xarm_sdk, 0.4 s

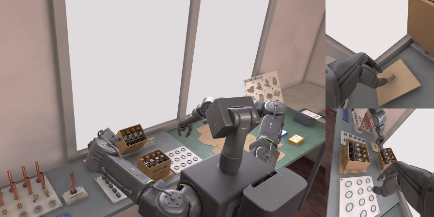R 504 -241 180, 1 1 -100, 70 71 1, 9, tips 13 24 105, 13 55 105, 5 37 62, -8 33 55, -18 32 50. L 724 124 64, 10 0 -99, -99 -10 -10, 9, tips 13 -24 105, 13 -54 106, 6 -36 63, -8 -34 56, -18 -33 50. Base. Camera -349 621 952, 68 -57 -46, -61 -79 8
right.set_servo_cartesian([504.2, -240.9, 179.8, 179.3, 0.0, 135.3])
right.set_gripper_position(92)
right.move_thumb(12.9, 24.2, 104.6)
right.move_index(12.6, 54.5, 105.3)
right.move_middle(4.9, 36.6, 62.1)
right.move_ring(-8.4, 33.4, 55.2)
right.move_little(-18.1, 32.4, 49.8)
left.set_servo_cartesian([723.9, 124.3, 64.2, -174.3, -0.4, -84.4])
left.set_gripper_position(90)
left.move_thumb(12.6, -24.1, 104.6)
left.move_index(12.7, -54.0, 105.6)
left.move_middle(5.6, -36.4, 62.7)
left.move_ring(-8.2, -34.0, 55.8)
left.move_little(-18.0, -32.8, 50.5)
base.move(0.0, 0.0, 0.0)

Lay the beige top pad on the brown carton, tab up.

right.set_servo_cartesian([504.4, -255.9, 180.9, 179.7, 0.1, 135.2])
right.set_gripper_position(88)
right.move_thumb(12.6, 24.3, 103.9)
right.move_index(12.3, 54.3, 105.2)
right.move_middle(4.7, 36.8, 62.2)
right.move_ring(-8.4, 33.4, 55.3)
right.move_little(-17.5, 32.5, 49.0)
left.set_servo_cartesian([724.0, 124.5, 64.1, -174.3, -0.4, -84.4])
left.move_thumb(12.5, -23.8, 104.9)
left.move_index(12.3, -54.1, 105.8)
left.move_middle(5.6, -36.5, 62.8)
left.move_ring(-9.0, -34.0, 55.3)
left.move_little(-17.8, -33.0, 50.8)
